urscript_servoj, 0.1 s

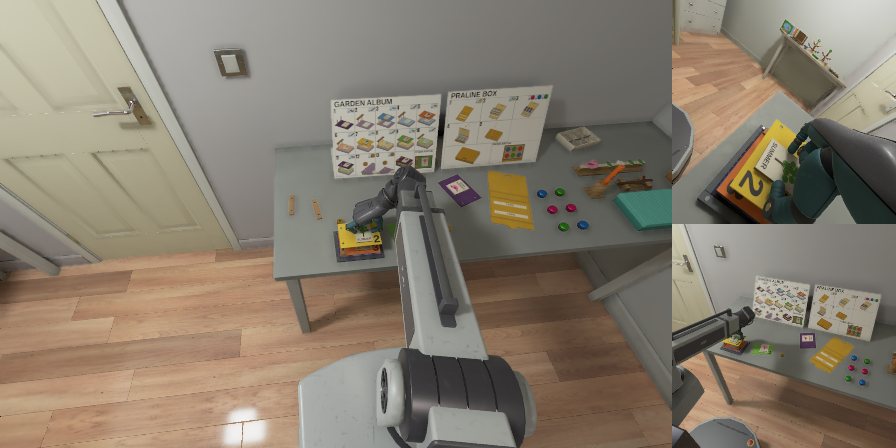R joints 12 76 59 36 -87 -107, 537 7 62, -4 0 -100, -1 100 0, 19, tips 17 21 105, 16 79 106, 7 32 70, -8 29 64, -17 31 56. Torso joints 675. Base. Camera 25 162 864, 57 -7 -82, -12 -99 0
servoj([0.2023, 1.3186, 0.059, 0.6256, -1.5246, -1.8642])
rq_move(202)
set_thumb([0.017, 0.021, 0.105])
set_index([0.016, 0.079, 0.106])
set_middle([0.007, 0.032, 0.070])
set_ring([-0.008, 0.029, 0.064])
set_little([-0.017, 0.031, 0.056])
set_torso([0.675])
set_base([0.000, 0.000, 0.0000])

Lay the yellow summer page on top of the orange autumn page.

servoj([0.2048, 1.3094, 0.058, 0.6310, -1.5255, -1.8780])
rq_move(243)
set_thumb([0.017, 0.029, 0.102])
set_index([0.017, 0.069, 0.103])
set_middle([0.007, 0.032, 0.071])
set_ring([-0.009, 0.029, 0.063])
set_little([-0.017, 0.031, 0.057])
